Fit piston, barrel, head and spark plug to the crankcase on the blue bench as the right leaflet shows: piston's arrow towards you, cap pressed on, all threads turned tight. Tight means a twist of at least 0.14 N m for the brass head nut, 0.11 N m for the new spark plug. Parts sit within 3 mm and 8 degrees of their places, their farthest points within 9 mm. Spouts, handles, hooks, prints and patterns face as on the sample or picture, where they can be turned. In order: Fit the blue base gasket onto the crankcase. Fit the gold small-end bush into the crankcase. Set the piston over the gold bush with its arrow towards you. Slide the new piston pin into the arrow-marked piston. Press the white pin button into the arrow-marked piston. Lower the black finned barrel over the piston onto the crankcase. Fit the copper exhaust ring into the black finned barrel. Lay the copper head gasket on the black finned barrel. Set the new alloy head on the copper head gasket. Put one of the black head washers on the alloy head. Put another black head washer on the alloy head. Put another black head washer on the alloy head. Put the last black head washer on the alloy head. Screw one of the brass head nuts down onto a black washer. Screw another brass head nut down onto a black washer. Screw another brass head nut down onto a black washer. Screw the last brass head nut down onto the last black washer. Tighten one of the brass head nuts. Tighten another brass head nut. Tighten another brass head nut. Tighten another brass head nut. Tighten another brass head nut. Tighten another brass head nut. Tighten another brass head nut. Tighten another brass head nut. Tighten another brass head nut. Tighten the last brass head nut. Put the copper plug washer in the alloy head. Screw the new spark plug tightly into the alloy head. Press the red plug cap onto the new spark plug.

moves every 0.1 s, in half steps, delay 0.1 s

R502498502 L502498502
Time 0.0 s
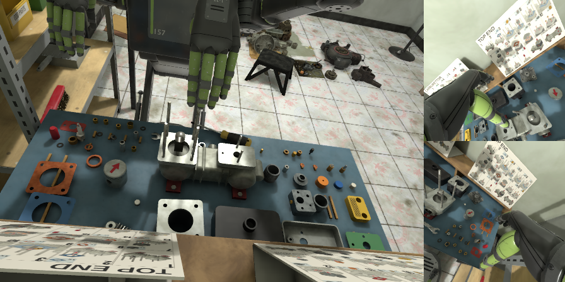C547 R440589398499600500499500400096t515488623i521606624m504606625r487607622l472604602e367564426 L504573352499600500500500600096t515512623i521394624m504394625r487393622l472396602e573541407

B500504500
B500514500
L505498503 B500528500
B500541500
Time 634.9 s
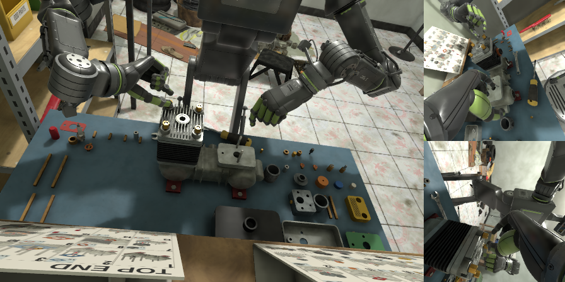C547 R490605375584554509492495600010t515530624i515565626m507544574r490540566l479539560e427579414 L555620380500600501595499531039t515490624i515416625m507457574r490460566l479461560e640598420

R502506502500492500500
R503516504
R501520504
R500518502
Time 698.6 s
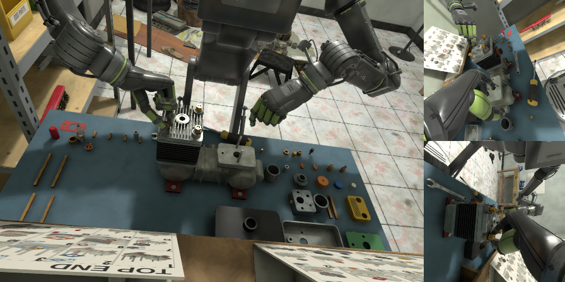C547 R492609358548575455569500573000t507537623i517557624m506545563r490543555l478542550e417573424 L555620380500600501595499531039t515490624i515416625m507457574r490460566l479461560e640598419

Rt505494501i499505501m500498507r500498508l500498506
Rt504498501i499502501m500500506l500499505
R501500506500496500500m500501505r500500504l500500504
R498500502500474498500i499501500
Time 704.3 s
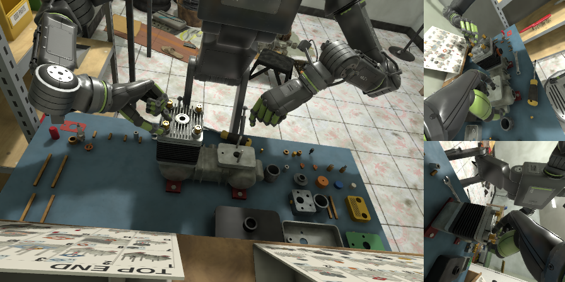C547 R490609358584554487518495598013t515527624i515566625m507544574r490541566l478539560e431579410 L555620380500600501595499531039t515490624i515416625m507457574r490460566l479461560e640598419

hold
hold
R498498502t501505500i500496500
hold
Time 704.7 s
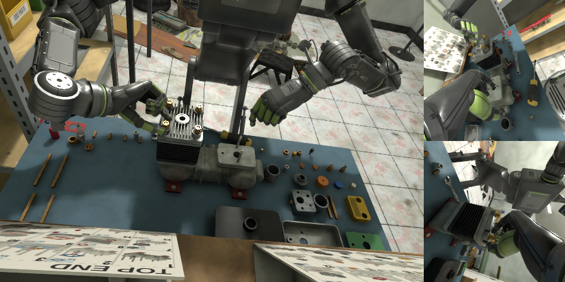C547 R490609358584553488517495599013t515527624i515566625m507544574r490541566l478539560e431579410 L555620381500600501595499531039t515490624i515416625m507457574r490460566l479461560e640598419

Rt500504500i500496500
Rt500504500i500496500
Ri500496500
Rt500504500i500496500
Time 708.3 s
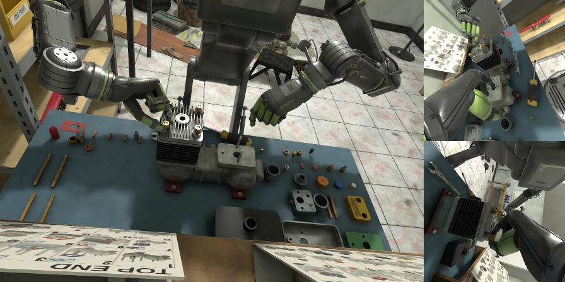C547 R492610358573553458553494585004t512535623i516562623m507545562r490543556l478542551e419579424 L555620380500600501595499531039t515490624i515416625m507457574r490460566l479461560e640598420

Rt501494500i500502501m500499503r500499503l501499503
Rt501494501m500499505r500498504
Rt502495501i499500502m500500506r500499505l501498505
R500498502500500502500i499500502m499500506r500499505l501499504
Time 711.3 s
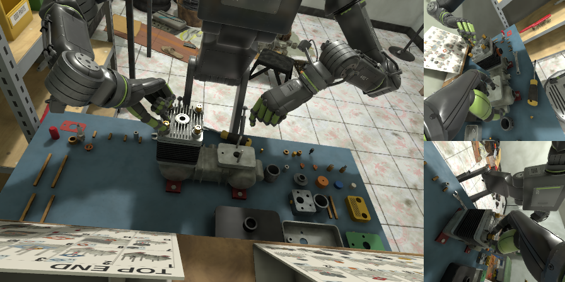C547 R491608358565575491513500599000t515536624i516558625m507544573r490540565l478539559e433573405 L555620380500600501595499531039t515490624i515416625m507457574r490460566l479461560e640598420

Rm500500497r500500497l501501497
Ri513450457m500500497r500500497
Rt509549461m500500497r500500497l500500498
R500496512500510500500t509547463i514447457m500500497r500500497l500500498
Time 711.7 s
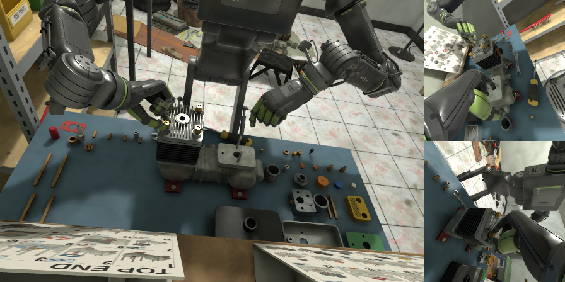C547 R491609357565575491514500599000t516541622i516562624m507544569r490540561l479540555e433573405 L555620380500600501595499531039t515490624i515416625m507457574r490460566l479461560e640598420

R501496514500522500500e474498523
R501496514500526500500m500500497r500501497l500501498
R501496514500524498500
R502494512500516498500t510548462m500500497l500501498
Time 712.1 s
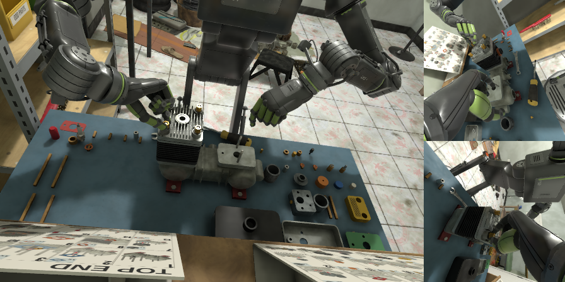C547 R491609357563575481529500596000t514540622i516561623m507544566r490541558l478541553e428573409 L555620380500600501595499531039t515490624i515416625m507457574r490460566l479461560e640598420

R502494510
Ri513448459m500501498r500501499
hold
Rt508540474i510456473
Rt502515494i502483494m500499500
Rt500499500i500501500m500499501r500499500
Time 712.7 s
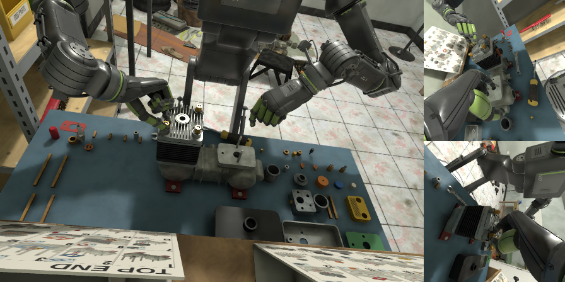C547 R491609357562575478533500594000t514539623i516560623m507545563r490542556l478541551e426574412 L555620380500600501595499531039t515490624i515416625m507457574r490460566l479461560e640598420

Rt500501499i500503500
hold
hold
R500498502500496500500i500498500
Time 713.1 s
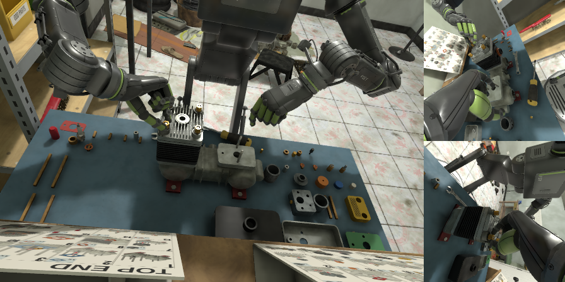C547 R491608358562575478533500594003t513535623i516562623m507544564r490541556l478541551e426574412 L555620380500600501595499531039t515490624i515416625m507457574r490460566l479461560e640598420

R498496502500480500500t500505499i500494500
R496494501500464502500t501505498
R500494500500472502500t503502500i500503501m499499510r500499510l501498508
R500496502500490500500t503508498i501498499m499499508r500500507l501498507
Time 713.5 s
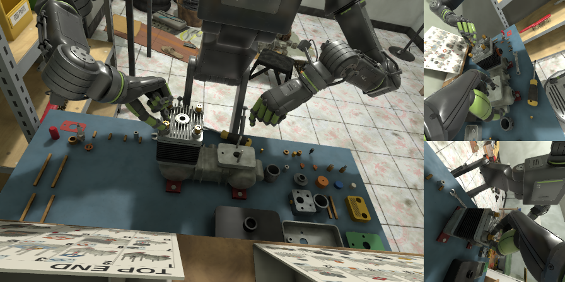C547 R490608358565575487519500598002t513534624i516559624m507544564r490541556l478541551e430573407 L555620380500600501595499531039t515490624i515416625m507457574r490460566l479461560e640598420

Rt501511497i501494497m500501502r499501502l500500502
R499498504t501507498i500496499m500500497r500500497l500500498
R501498504t502511497i501493498m500500497r500500497l500500498
R503500504t504530486i504476489m500501498r500501498l500501498
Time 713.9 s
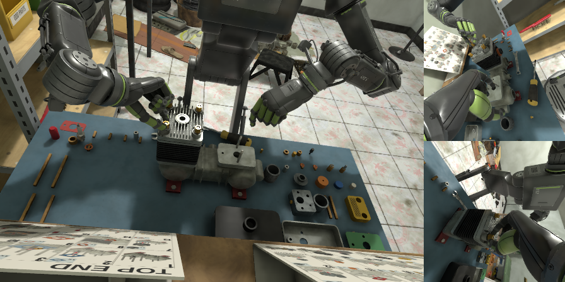C547 R490608358565575490515500599001t515535624i516560624m506544569r490540561l479540556e432573406 L555620380500600501595499531039t515490624i515416625m507457574r490460566l479461560e640598420

R505504503t508547470i509460473m500501498
Rt510552459i510455463m500500497r500501498l500501498
Ri510455463m500500497r500501497l500501498
Rt510551460i511454463l500501498
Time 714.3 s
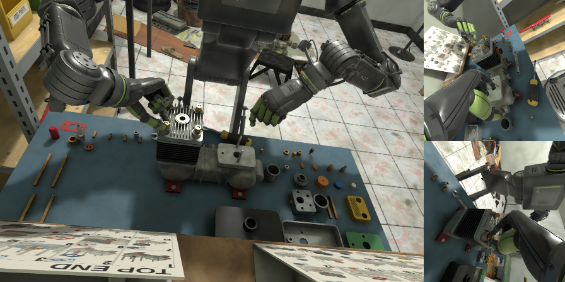C547 R490608357566575490515500599000t515539623i516559623m506544565r490542559l478541553e432573406 L555620380500600501595499531039t515490624i515416625m507457574r490460566l479461560e640598420

Rt511549462i512452463m500501498
Rt510548463i512451462r499501499
hold
hold
R504500509500502500500
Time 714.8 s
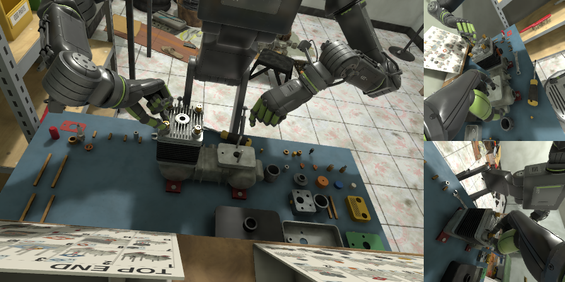C547 R490608357565575490515500599000t514540622i516561623m506545563r490543557l478542552e432573406 L555620380500600501595499531039t515490624i515416625m507457574r490460566l479461560e640598420

R504500511500516500500
R505500513500532500500
R505500513500540500500e459500543
R507500513500542500500t512549462i512452464l500500499
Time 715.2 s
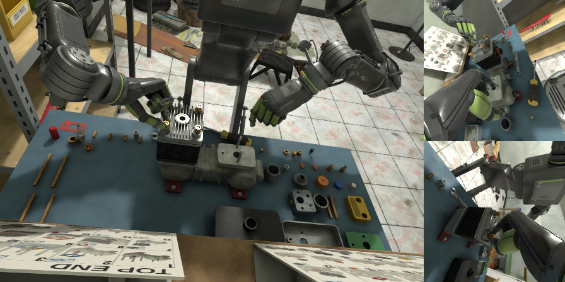C547 R490608357563575479531500595000t513540622i516560622m506545563r489543556l478542552e426574412 L555620380500600501595499531039t515490624i515416625m507457574r490460566l479461560e640598420

R507500513500544500500
R508498511500540500500
R508498509500526500500t515550460i511454466
Ri511455468
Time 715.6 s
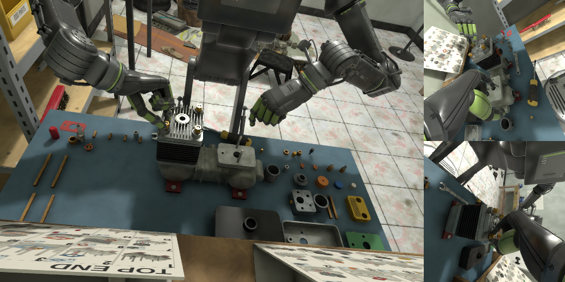C547 R490609358554575462557500582000t510538622i517558621m506545563r489543556l478542551e419573420 L555620380500600501595499531039t515490624i515416625m507457574r490460566l479461560e640598420

hold
hold
hold
hold
Rt517551459i511456469
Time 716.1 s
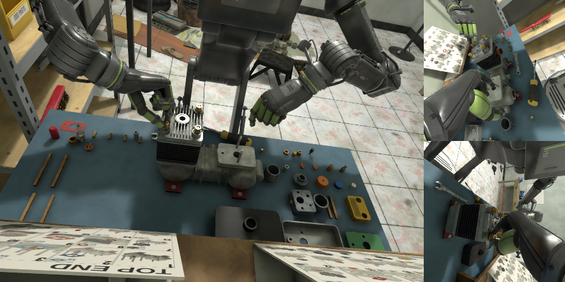C547 R490609358553575461559500581000t510539622i517558621m506545563r489543556l478542551e419573420 L555620380500600501595499531039t515490624i515416625m507457574r490460566l479461560e640598420

hold
hold
hold
hold
hold
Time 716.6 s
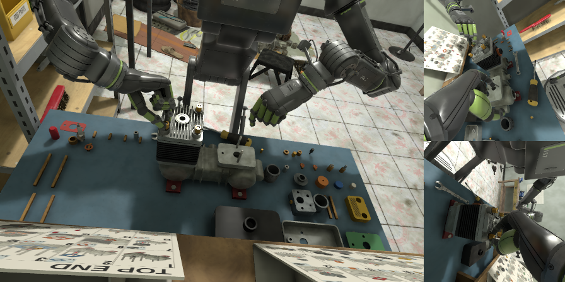C547 R490609358553575461559500581000t511538622i517558621m506545563r489543556l478542551e419573420 L555620380500600501595499531039t515490624i515416625m507457574r490460566l479461560e640598420

Rt517551458i511456470
hold
hold
hold
R507498507500510500500
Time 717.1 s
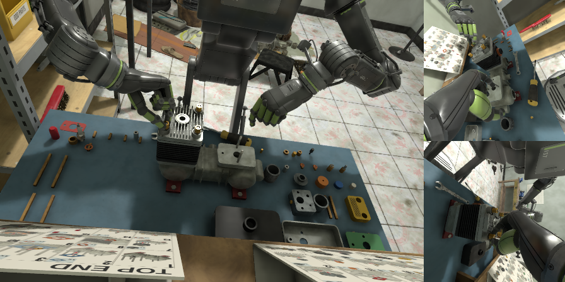C547 R490609358553575461559500581000t511539622i517559621m506545563r489543556l478542551e419573420 L555620380500600501595499531039t515490624i515416625m507457574r490460566l479461560e640598420

R509500506500518500500
R509500506500514500500t517551457
hold
hold
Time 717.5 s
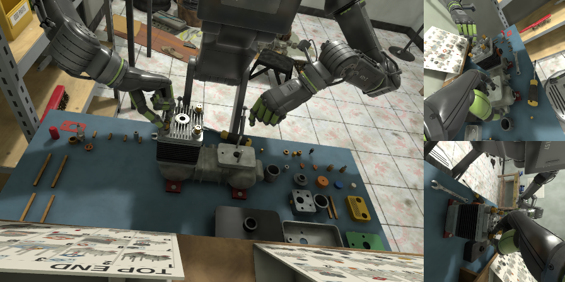C547 R491609358550575457565500576000t511539622i517558621m506545563r489543556l478542551e417573423 L555620380500600501595499531039t515490624i515416625m507457574r490460566l479461560e640598420

R511500504498514500500
R511500506498526500500
R511500504500520498500
R511500502500508498500t518552456i511457471
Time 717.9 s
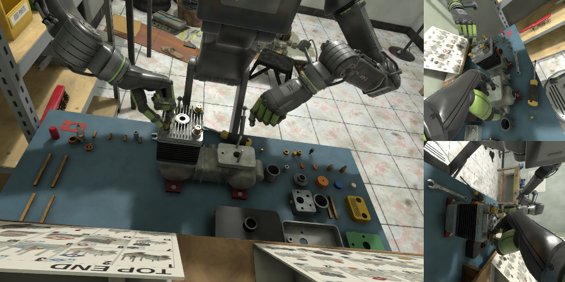C547 R491609358545575452573500568000t511538622i517558621m506545563r489543556l478542551e415573426 L555620381500600501595499531039t515490624i515416625m507457574r490460566l479461560e640598420

hold
hold
R511500502500516500500
R513500504500528500500
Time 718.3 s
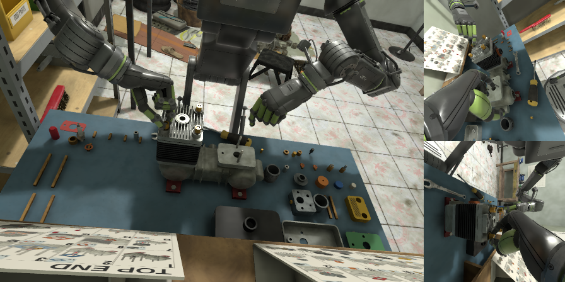C547 R491609358545575451574500567000t512538623i517558621m506545563r489543556l478542551e415573426 L555620380500600501595499531039t515490624i515416625m507457574r490460566l479461560e640598420

R513500502498520500500
hold
Rt519552455i511458473
R510500500500502500500
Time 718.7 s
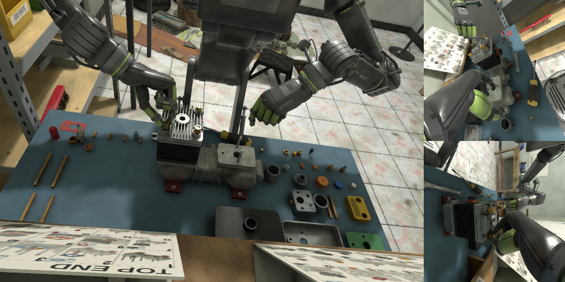C547 R491609358538575446582500558000t512538623i517558621m506545563r489543556l478542551e414572429 L555620381501600501595499531039t515490624i515416625m507457574r490460566l479461560e640598420

hold
Rt516547468i508466482
Rt506517494i502487496
Rt500499500i500501500
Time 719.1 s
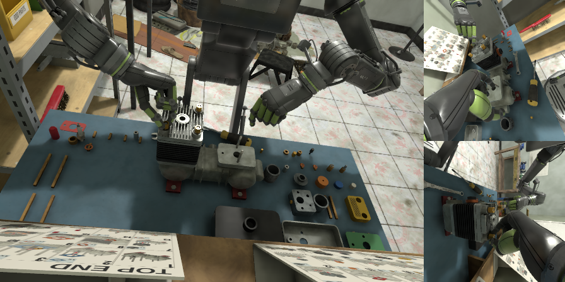C547 R491609358538575446581500558000t513537623i516558622m506545563r489543556l478542551e414572429 L555620380500600501595499531039t515490624i515416625m507457574r490460566l479461560e640598420

Rt500500499
R506502499
hold
R501498504500498500500t503504500i499505503m500499511r501497509l501497508
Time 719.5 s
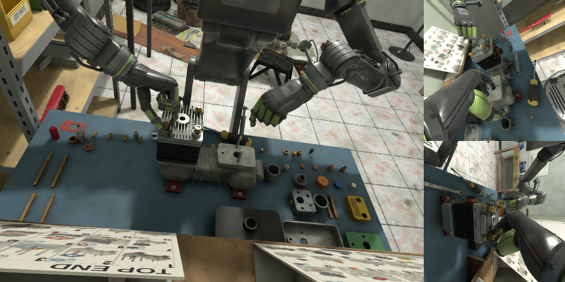C547 R492609358538575446582500558003t512535623i516560622m506545563r489543556l477542551e414572429 L556620380500600501595499531039t515490624i515416625m507457574r490460566l479461560e640598419

R497496505500484500500t504506498i500500501m500499508r501498507l502498506e506498487
R496494503500468500500t504512496i501492499m500500503r500500502l501499502
R496494501500460500500t501498501i499504501m500500504r500500503l500500503
R496494501500458500500t501507498i500497499m500500502r500500502l500500502
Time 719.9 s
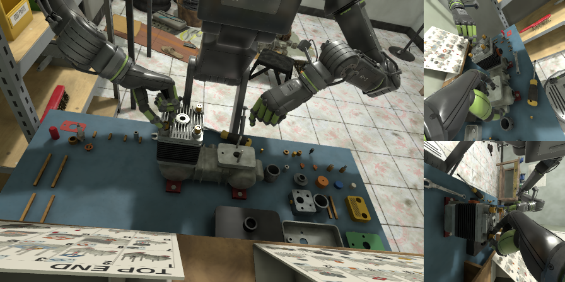C547 R491609358548575455569500573000t515537623i516560624m507544570r490541563l479540556e416573424 L555620380500600501595499531039t515490624i515416625m507457574r490460566l479461560e640598419

R496494501500458500500t502516494i502488496m500500499r500500499l500500499
R496494501500460500500t500491502i499502502m500500502r500500502l500500501
R498494502500476500500t500489502i499505503m500500502r500500502
Rt500488502i499505502
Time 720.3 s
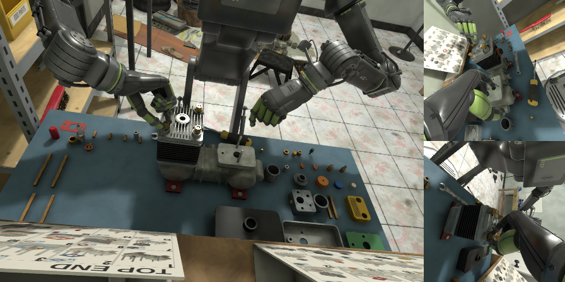C547 R491608358559575469548499588003t515534624i516561625m507543573r490541565l478539558e421574417 L555620380500600501595499531039t515490624i515416625m507457574r490460566l479461560e640598419

Rt500496500m499500501r500500501
Rt500501500i500500499
Rt500505499i500497499
Rt501516496i502485496m500500499r500500499
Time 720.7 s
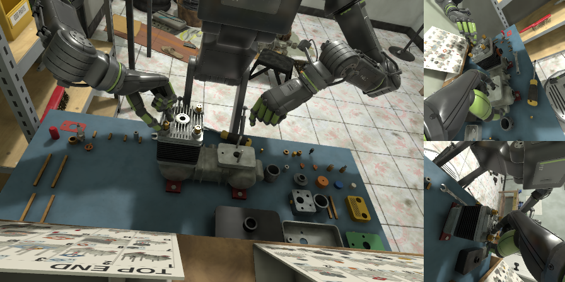C547 R490608359559575469547500588011t515528625i515564625m506543574r490541566l478539559e422574417 L555620381500600501595499531039t515490624i515416625m507457574r490460566l479461560e640598419

R500498502t500505500i500497500m501500500r500499500
Rt501515495i502486495m500500499r500500499
Rt504531485i506470484m500500497r500500497l501500498
Rt505538478i508464477
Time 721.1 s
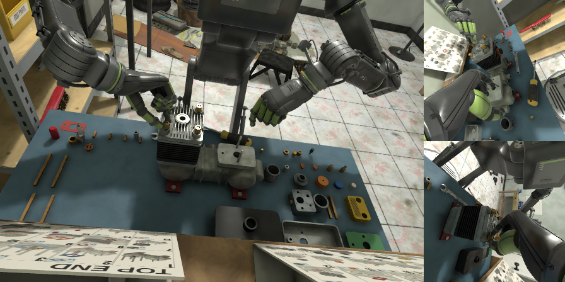C547 R490608358559575469547500588000t516536623i516558624m506543573r490540565l478539559e422574417 L555620380500600501595499531039t515490624i515416625m507457574r490460566l479461560e640598419

Rt504533482i507467481m500500497r500500497l501501497
R501496504t504531484i507469483m500500497r500500497
Rt503527487i505473486m500500497r500500497l500500498
Rt502522491i504477490m500500497r500500497l500500498
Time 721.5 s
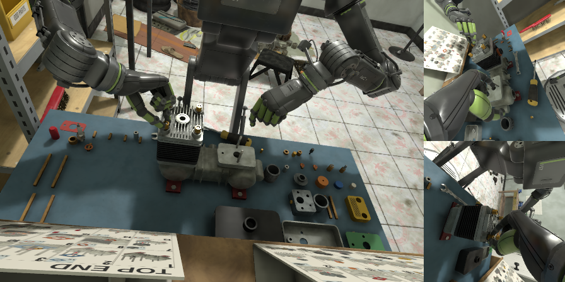C547 R490608358559575469547500588000t516537623i516558624m506544569r490540561l479540555e422574417 L555620380500600501595499531039t515490624i515416625m507457574r490460566l479461560e640598419

Rt501518494i503482493m500500497r500500497l500500498
R501498504t502521492i503478491m500500497l500501498
R502500502t505538478i507463476m500501498r499501499l500501498
R506502499t509551461i513453460m500501498r499501499
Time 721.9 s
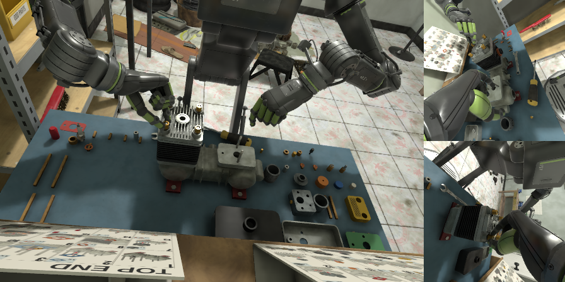C547 R490608358559575469547500588000t516536624i516557624m506544565r490541558l479541553e422574417 L555620380500600501595499531039t515490624i515416625m507457574r490460566l479461560e640598419

Ri513453459r500501499l500501499
Rt509551461i513451458m500500498r500501499
Rt509548463i514448457r500501499l500500499
Rt509546465r500501499
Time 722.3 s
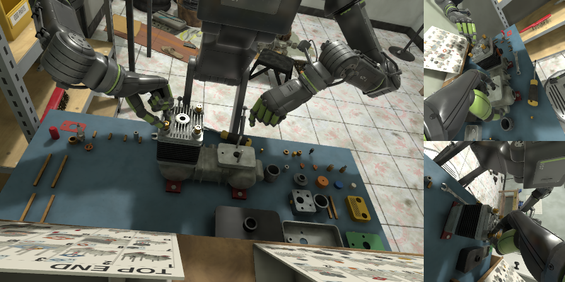C547 R490608357558575469547500588000t516541622i516561624m506545563r490542557l478542552e422574416 L555620380501600501595499531039t515490624i515416625m507457574r490460566l479461560e640598419

R508500509
hold
R508500509500498502500
R508500509500500502500
R508500511500514500500
R510500510500530500500e476496533
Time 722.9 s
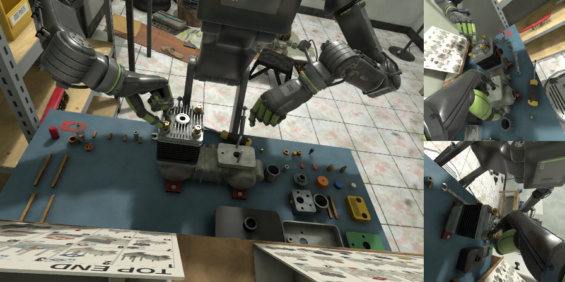C547 R490608357557575468549500587000t516541622i516561624m506545563r490542556l478542551e421574418 L555620380500600501595499531039t515490624i515416625m507457574r490460566l479461560e640598419

R511500512500536500500e472488536
R510500510500536500500e475492538
R512500510500538500500
R512498508500536498500t511547464i513448459r500501499
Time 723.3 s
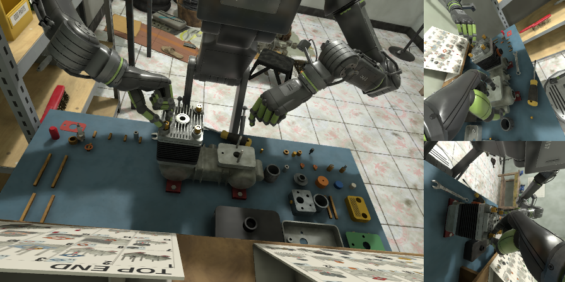C547 R490608358547575454570500571000t513540622i516560623m506545563r490542556l478542551e415572426 L555620380500600501595499531039t515490624i515416625m507457574r490460566l479461560e640598420

R511498506500522498500
Rt507544464i513450462
hold
hold
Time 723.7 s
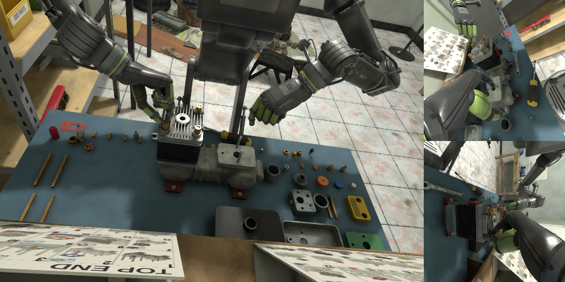C547 R490609359540575448579500561000t519545621i516559623m506544563r490543556l478541551e413571429 L555620381501600501595499531039t515490624i515416625m507457574r490460566l479461560e640598420

hold
Rt504535476i509458474
Rt501513494i503484494
Rt500499500i500501500
Rt499498499i499505500
